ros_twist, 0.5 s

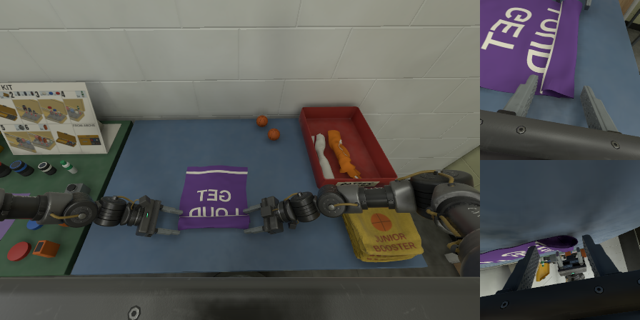R 352 -27 820, -3 83 -56, -100 -3 0, 62. L 348 221 821, 2 -83 -56, -100 -3 0, 61. Base. Head 0 54. Camera 123 0 1510, 58 0 -81, 0 -100 0

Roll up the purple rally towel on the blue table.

right_twist: {linear: {x: 0.000, y: 0.002, z: -0.007}, angular: {x: -0.01, y: 0.00, z: 0.00}}
right_gripper: {position: 0.062}
left_twist: {linear: {x: 0.000, y: -0.001, z: -0.007}, angular: {x: 0.00, y: 0.00, z: 0.00}}
left_gripper: {position: 0.061}
cmd_vel: {linear: {x: 0.000, y: 0.000}, angular: {z: 0.000}}
head: {pan: 0.00, tilt: 0.00}
